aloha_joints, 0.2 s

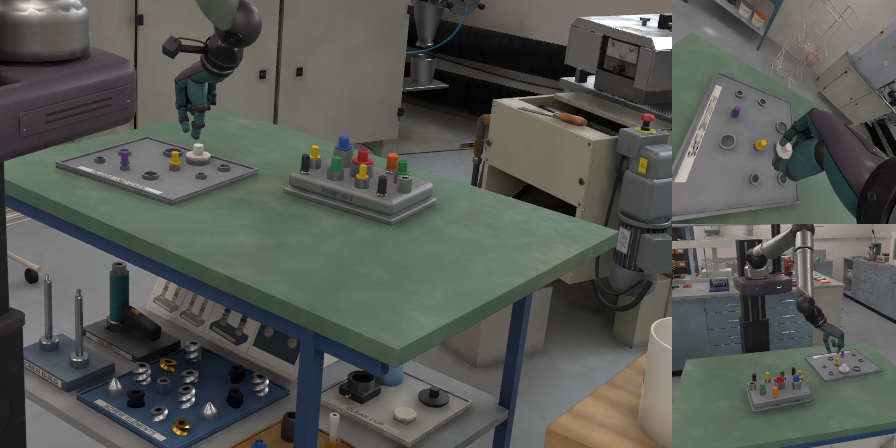R joints -24 68 -27 83 -84 -51 54, 603 165 88, 2 3 -100, 43 90 4, 9, tips 15 30 125, 16 63 126, 6 44 75, -10 40 66, -21 39 60. Torso joints 877. Base. Camera -863 -917 621, 82 44 -36, 49 -87 7
[-0.419, 1.186, -0.477, 1.456, -1.459, -0.894, 0.935, 0.09, 0.015, 0.030, 0.125, 0.016, 0.063, 0.126, 0.006, 0.044, 0.075, -0.010, 0.040, 0.066, -0.021, 0.039, 0.060, 0.877, 0.000, 0.000, 0.000]

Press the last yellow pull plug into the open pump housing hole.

[-0.449, 1.211, -0.455, 1.442, -1.455, -0.882, 0.913, 0.09, 0.015, 0.030, 0.125, 0.016, 0.064, 0.126, 0.006, 0.044, 0.075, -0.010, 0.040, 0.067, -0.021, 0.039, 0.060, 0.877, 0.000, 0.000, 0.000]
